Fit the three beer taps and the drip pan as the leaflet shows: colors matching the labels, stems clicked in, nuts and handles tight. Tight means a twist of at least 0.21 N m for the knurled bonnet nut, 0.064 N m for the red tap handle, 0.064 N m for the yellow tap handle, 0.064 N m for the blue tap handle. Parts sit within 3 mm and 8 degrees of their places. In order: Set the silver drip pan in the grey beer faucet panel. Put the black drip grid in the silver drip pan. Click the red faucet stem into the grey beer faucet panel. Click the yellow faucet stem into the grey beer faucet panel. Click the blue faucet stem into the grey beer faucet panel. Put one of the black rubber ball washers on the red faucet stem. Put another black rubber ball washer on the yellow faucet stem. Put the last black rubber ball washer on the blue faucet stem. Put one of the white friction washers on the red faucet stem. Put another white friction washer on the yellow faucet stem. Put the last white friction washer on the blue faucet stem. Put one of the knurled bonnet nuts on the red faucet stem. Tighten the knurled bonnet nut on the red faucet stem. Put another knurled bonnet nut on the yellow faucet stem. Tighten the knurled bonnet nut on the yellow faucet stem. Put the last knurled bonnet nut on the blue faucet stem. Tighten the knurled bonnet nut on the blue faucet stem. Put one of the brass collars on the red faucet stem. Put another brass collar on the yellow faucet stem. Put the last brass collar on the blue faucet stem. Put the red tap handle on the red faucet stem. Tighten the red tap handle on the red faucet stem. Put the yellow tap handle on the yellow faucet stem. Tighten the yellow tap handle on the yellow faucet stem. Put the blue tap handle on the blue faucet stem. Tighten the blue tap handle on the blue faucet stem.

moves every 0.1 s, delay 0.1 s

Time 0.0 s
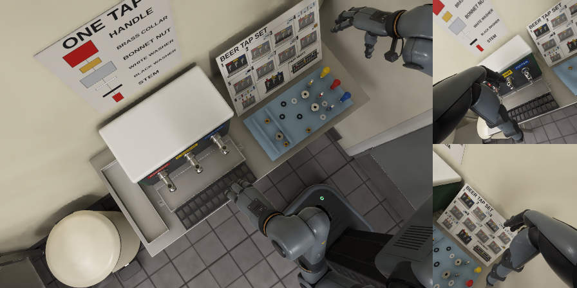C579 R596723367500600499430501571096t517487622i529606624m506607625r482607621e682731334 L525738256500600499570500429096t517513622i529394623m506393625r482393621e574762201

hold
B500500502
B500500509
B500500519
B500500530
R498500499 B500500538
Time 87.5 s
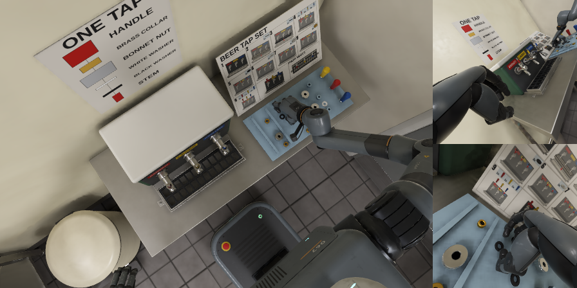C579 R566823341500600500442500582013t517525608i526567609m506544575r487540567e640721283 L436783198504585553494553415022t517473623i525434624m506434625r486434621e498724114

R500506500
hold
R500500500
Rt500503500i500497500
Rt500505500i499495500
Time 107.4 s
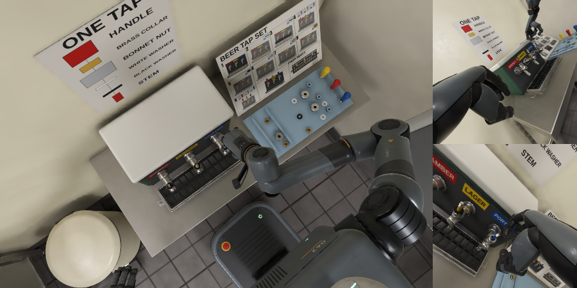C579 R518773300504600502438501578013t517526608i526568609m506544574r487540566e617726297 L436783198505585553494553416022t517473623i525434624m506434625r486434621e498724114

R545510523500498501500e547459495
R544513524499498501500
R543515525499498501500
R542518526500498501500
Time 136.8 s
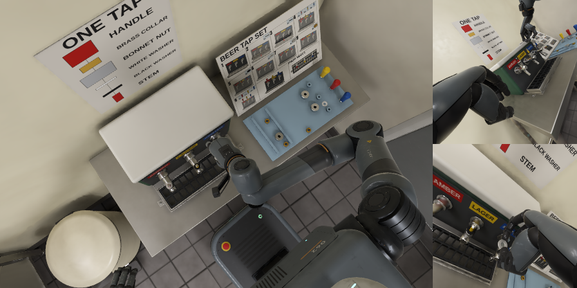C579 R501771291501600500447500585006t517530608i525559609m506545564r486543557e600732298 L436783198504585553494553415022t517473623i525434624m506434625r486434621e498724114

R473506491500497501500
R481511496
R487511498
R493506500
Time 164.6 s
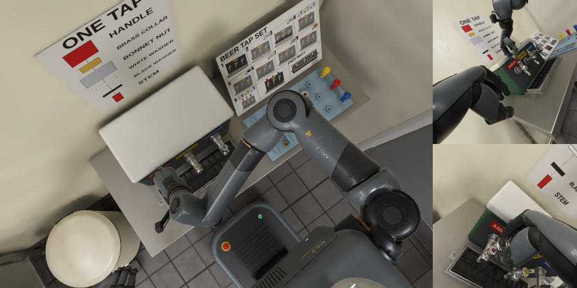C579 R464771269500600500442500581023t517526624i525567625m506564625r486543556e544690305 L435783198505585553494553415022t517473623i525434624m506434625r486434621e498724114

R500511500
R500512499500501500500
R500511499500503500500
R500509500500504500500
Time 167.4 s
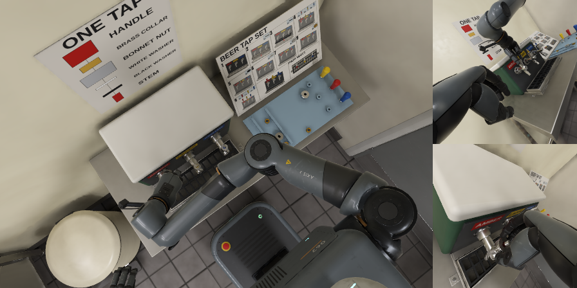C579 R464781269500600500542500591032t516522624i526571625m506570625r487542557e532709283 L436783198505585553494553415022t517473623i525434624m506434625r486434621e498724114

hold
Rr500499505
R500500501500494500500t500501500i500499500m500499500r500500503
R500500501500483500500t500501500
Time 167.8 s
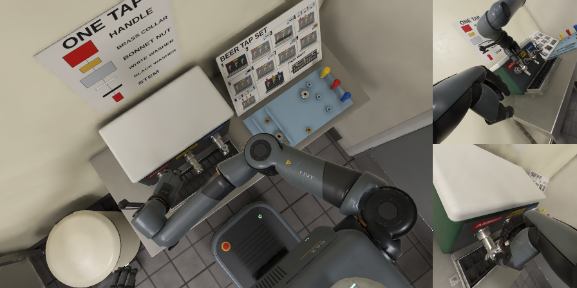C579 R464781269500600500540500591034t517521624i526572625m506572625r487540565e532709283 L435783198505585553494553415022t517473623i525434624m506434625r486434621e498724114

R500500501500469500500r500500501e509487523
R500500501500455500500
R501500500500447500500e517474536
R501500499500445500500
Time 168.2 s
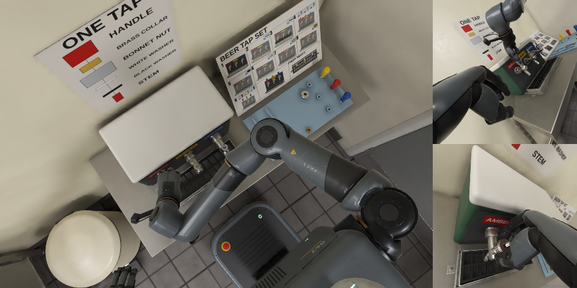C579 R463781270500600500488500599032t517522624i526571625m506571625r487540566e536704292 L435783198505585553494553416022t517473623i525434624m506434625r486434621e498724114

R501500500500445500500e522471532
R501500500500444500500
R500499499499444500500e524473525
R501500499499445500500
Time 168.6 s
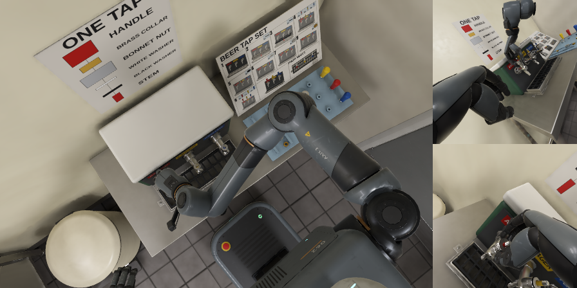C579 R464781269500600501418500557032t517522624i526571625m506571625r487540566e545692306 L435783198505585553494553415022t517473623i525434624m506434625r486434621e498724114

R501500500499445500500e514474513
R500500501499444500500
R499499501499444500500
R499499500499445500500
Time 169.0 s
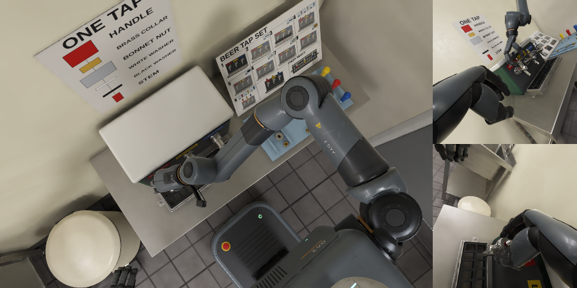C579 R464781269500600501403500478032t517522624i526571625m506571625r487540566e550680311 L436783198504585553494553415022t517473623i525434624m506434625r486434621e498724114

R499499500499445500500e468478475
R499499500500445500500
R499499500500444499500t500505500i500495500m500495500e471512474
R499499500500444499500e477532477 Le499500500
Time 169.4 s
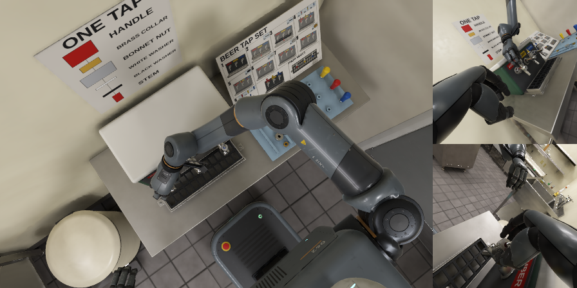C579 R464781269499600500451500413032t517522624i526571625m506571625r487540566e538672302 L435783198504585553494553415022t517473623i525434624m506434625r486434621e498724114

R501500501500451499500t500501500i500495500m500495500e483538479
R500500501500462499500t499499500i500495500m500495500e487536480
R499500500500476499500i500495500m500499500
R500500500500490499500t500508498i500498499m500497498
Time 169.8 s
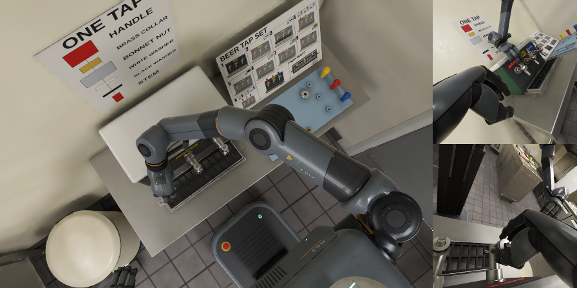C579 R464781269499600499515499401026t517523624i525565625m506566625r487540566e531685293 L435783198504585553494553415022t517473623i525434624m506434625r486434621e498724114

Rt501516496i500495498m500494497r500500497
R501500501 L501499502
Ri500494498r500500497
R501499500501506500500t502516496i499493498m500492497r500500497e505500508
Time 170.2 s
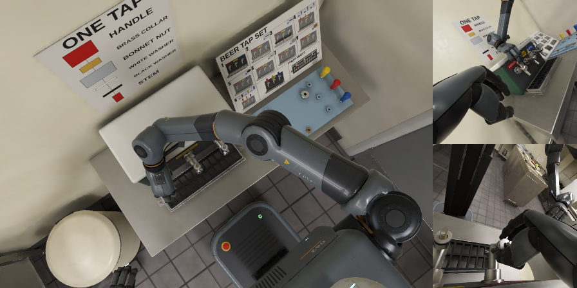C579 R464781269500600499520499402023t517526623i525565624m506565624r487540564e529688291 L435783199505585553494553415022t517473623i525434624m506434625r486434621e498724114

R500499500501517500500t502518496i499492498m500491497r500500497
R499500500500532500500t502519495i499491498r500500497
R499500500499545501500t502513497i500494499m500494498r500500497 L501500500
R499500500499553501500t502514497m500493498
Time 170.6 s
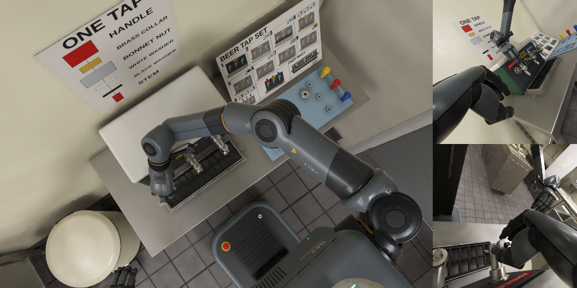C579 R464781269500600500485500401022t516526623i525565624m506565624r487540560e534686297 L436783198505585553494553416022t517473623i525434624m506434625r486434621e498724114

R499499500500555500500t502515496i499493498m500492497r500501498
R499499500500555500500t502517495i499491497m500491496r500501498
R498499500500556501500t502518495m500490496
R498499500500556501500r500501499
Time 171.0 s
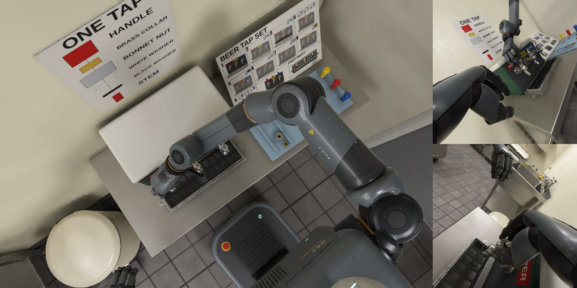C579 R464781269501600500417501444022t517526623i525564624m506565624r487541557e545677308 L435783198505585553494553416022t517473623i525434624m506434625r486434621e498724114

R499499501500555501500m500491497
R499499501500555501500
R499499501501555500500
R499499501501555500500
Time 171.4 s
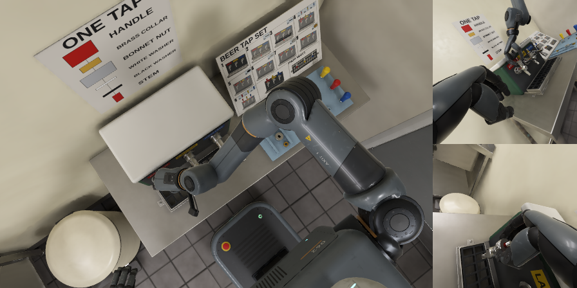C579 R463781269500600498403500525022t516526623i525564624m506565624r487542557e540670304 L435783198505585553494553415022t517473623i525434624m506434625r486434621e498724114

R500499501501555500500e478512478
R500499501501556500500
R500499501501556499500e488539484
R501499502500555499500
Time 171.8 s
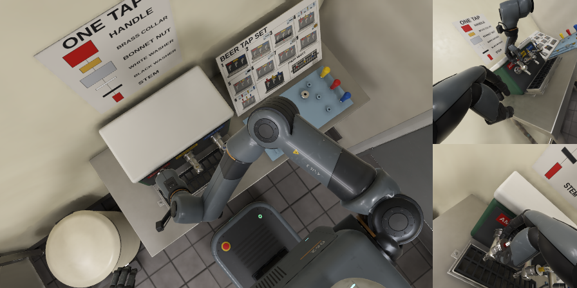C579 R463781269499600499453500588022t516526623i525564624m506565625r487542557e531675295 L435783198505585553494553415022t517473623i525434624m506434625r486434621e498724114

R502499502500555500500 L501499501
R502500501501549500500t501510498i500496499m500496498
R502500500501538499500t499500500i500501500m500501500
Rt500499500
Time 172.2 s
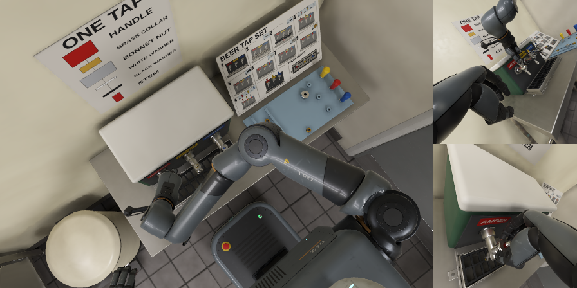C579 R463781270500600500528500596023t517525624i525565624m506565624r487542557e527691287 L435783198505585553494553415022t517473623i525434624m506434625r486434621e498724114

R502499500500493500500t500499500i500502500m500502500e500493503
R501499500500471500500t500499500i500502500m500502500
R500499500500455500500t500498500i500503500m500503500
R499500500500446500500t499498499m500503500e513473526
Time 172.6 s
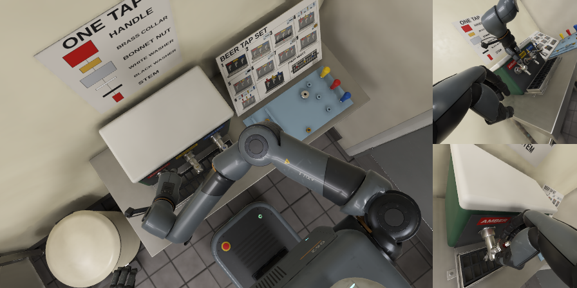C579 R464781270500600500509500600028t517523624i525567624m506567625r487542557e527691287 L435783198505585553494553415022t517473623i525434624m506434625r486434621e498724114

R500500499500443500500
R500500499500443500500t500500499i500501500m500502500r500499502e518472525
R500500499499444500500t500501500i500501500r500499503
R500500499499444500500i500501500r500499505e523479524
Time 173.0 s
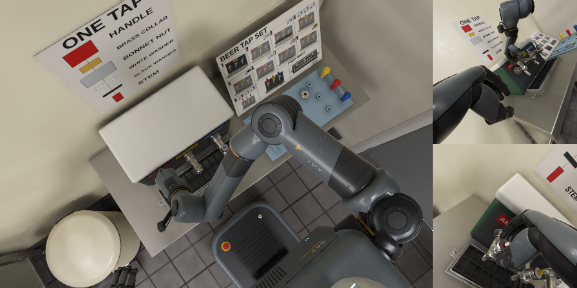C579 R463781270500600501433500574032t516521623i526570624m506570625r487541558e534679298 L436783199505585553494553416022t517473623i525434624m506434625r486434621e498724114

R501500500499443500500i500501500m500501500r500499505
R501500499500443500500e520490517 L500500500
R501500500500444500500r500500502
R501500500499444500500r500500501
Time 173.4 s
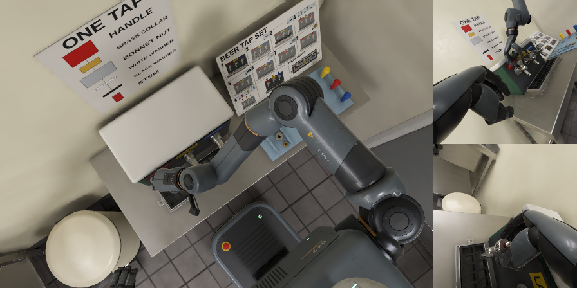C579 R463781269500600501400500499032t516522623i526571625m506571625r487540563e542673306 L436783199504585553494553415022t517473623i525434624m506434625r486434621e498724114

R502500500499443500500r500500501
R502500500500443500500r500500501
R501500500500444499500r500500501
R501501500500444499500t500505500i500495500m500495500r500500503
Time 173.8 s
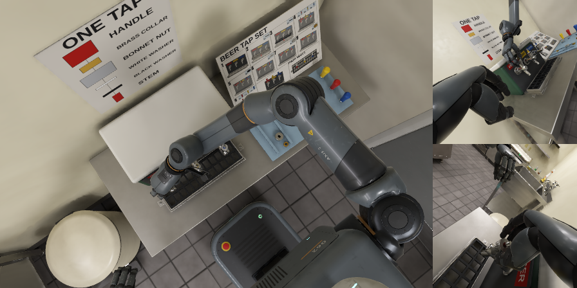C579 R464781269499600501434500425032t516522623i526571625m506571625r487540564e544676307 L436783199504585553494553415022t517473623i525434624m506434625r486434621e498723114

R501500500500443499500t500510500r500500502
R501500500500450499500m500495500
R500499499500461499500t500498500i500501500
R500499499500481499500t501506498i500496499m500496498r500500499
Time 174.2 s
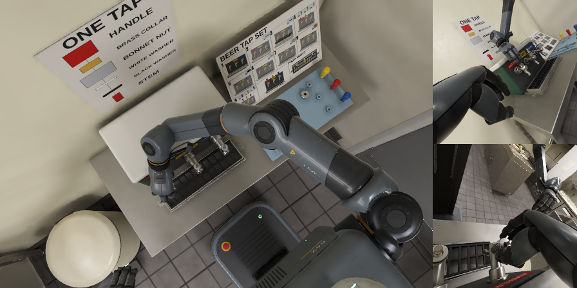C579 R464781270499600500504500400025t517526624i525568625m506567625r487540566e533685296 L435783198504585553494553415022t517473623i525434624m506434625r486434621e498723114

R501500499500506499500t501514496i499492498m500493497r500500497
R501501500500528500500t501521494i499490497m500492496
R501500500500544500500r500500497
R500499500499553501500t503520495m500492498r500500497
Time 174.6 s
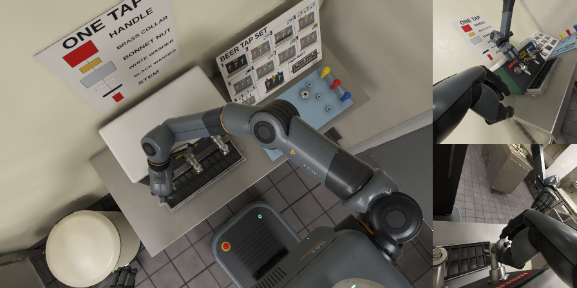C579 R464781269500600500485500401022t516526623i525565624m506565623r487540564e533685297 L435783198505585553494553415022t517473623i525434624m506434625r486434621e498723114

R499499499499555501500t504519495r500500497
R499499499500555501500i499491498r500500497
R499499499500555501500m500492497r500500497
R499499499499555501500
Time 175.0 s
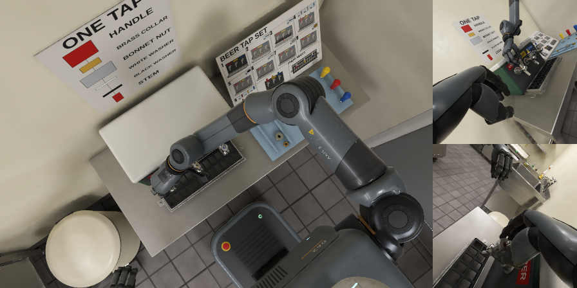C579 R464781269500600500417500444022t516526623i525566624m506565624r487540560e544676307 L436783199505585553494553415022t517473623i525434624m506434625r486434621e498723114

R499499499499556500500r500501498
R498499500500556500500e481490484
R498499500501555500500
R499499500501555500500r500501499e477505479
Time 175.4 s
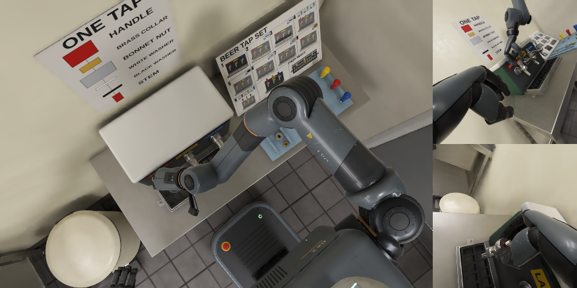C579 R464781269500600498403500525022t516526623i525565624m506565624r487541558e541671305 L436783199504585553494553415022t517473623i525434624m506434625r486434621e498724114

R499499500501555500500e476512476
R499499500501555500500
R499500501501556500500
R500499501500556499500
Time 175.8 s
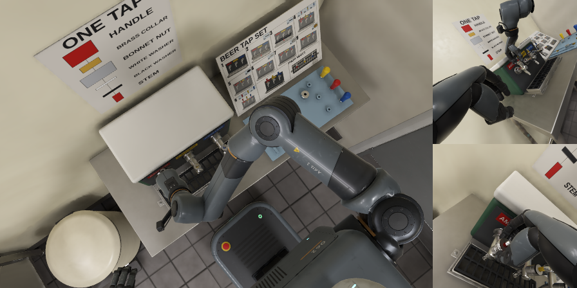C579 R464781270499600499453500588022t517526623i525565625m506565624r487542557e532677296 L435783198505585553494553415022t517473623i525434624m506434625r486434621e498723114

R500499501500556499500
R501500501501549499500t501510498i500495499m500496499e487524474
R501500501501538500500t499500500i500499500m500499500
R501500500500524500500t500499500i500501500m500501500 L501499501
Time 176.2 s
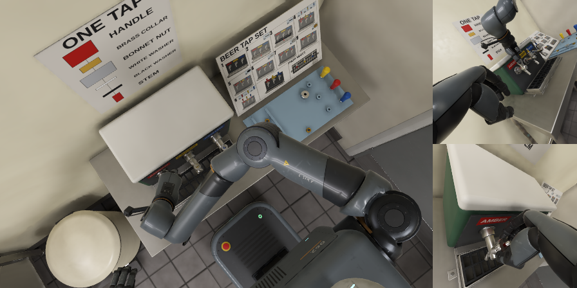C579 R464781270500600500528500596023t517525624i525566625m506565624r487542557e526690286 L435783198505585553494553415022t517473623i525434624m506434625r486434621e498724114

R501500500500510500500t500499500i500502500m500502500
R501500500t501499500i500503500m500503500
Rt501498500i500503500m500503500
Ri500503500m500503500 L500500499
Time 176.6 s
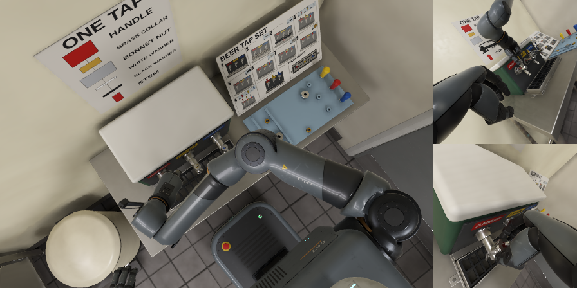C579 R464781270500600500542500591029t516523624i525568625m506567624r487542557e525693283 L436783199505585553494553415022t517473623i525434624m506434625r486434621e498724114

Rt500498500
Rt500500499r500500501
R499500500t500501500m500501500r500499505
Rm500501500r500498506
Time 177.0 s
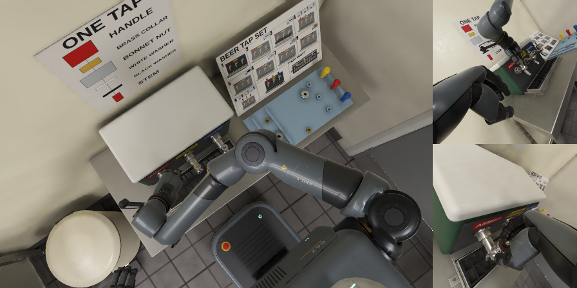C579 R464781270500600500542500591032t517521623i526570625m506570624r487542557e525693283 L435783198505585553494553415022t517473623i525434624m506434625r486434621e498724114

R499500500m500501500r500498506
Rr500499505
hold
R501500500500498500500
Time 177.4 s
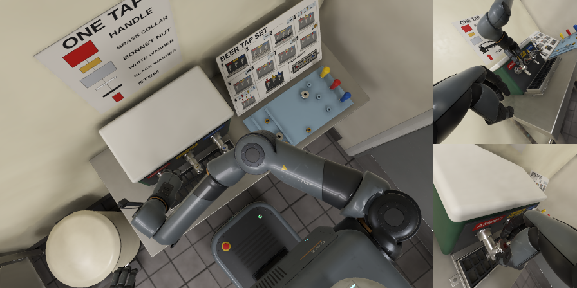C579 R463781270500600500542500591032t517522624i526570625m506571624r487540565e525693283 L435783198505585553494553415022t517473623i525434624m506434625r486434621e498724114

R501500500500488500500r500500501
R500499501500476500500
R499499501500462500500e507479519
R499499500500451500500
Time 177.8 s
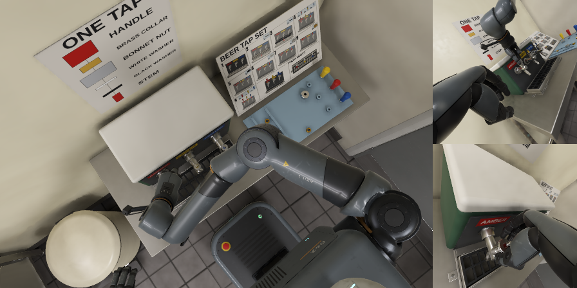C579 R463781270500600500517500599032t517522624i526570625m506571624r487540566e526691286 L435783198505585553494553416022t517473623i525434624m506434625r486434621e498724114

R500500500500445500500e513472525
R501500500500444500500
R501499500500444500500e520475525
R501499501500445500500 L500500501
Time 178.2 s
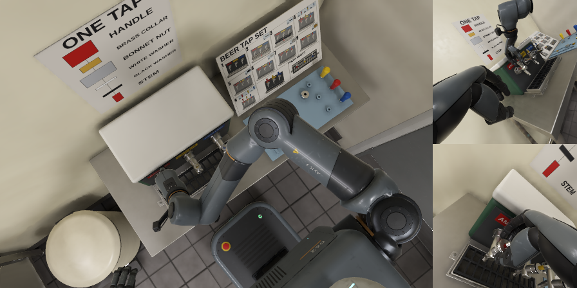C579 R463781270500600500440500580032t517522624i526571625m506571624r487540566e532679296 L436783198505585553494553415022t517473623i525434624m506434625r486434621e498724114

R500500500499445500500e522484521 L500501500
R499501500499444500500m500501500
R500500500499444500500
R501499501500444500500
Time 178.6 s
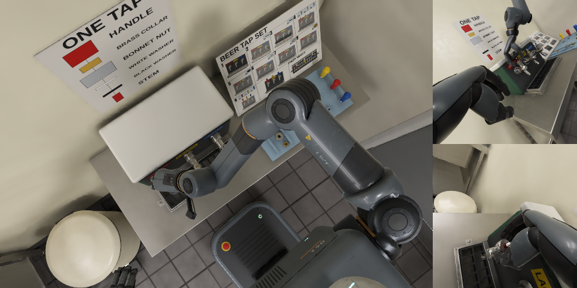C579 R463781269500600500400500509032t517522624i526571625m506571624r487540566e541672304 L436783198505585553494553415022t517473623i525434624m506434625r486434621e498724114

R501500502500444500500
R500500502499445500500
R499500501499445499500e491520493 Le500500501
R499501500500444499500t500504500i500497500m500497500 L500500500
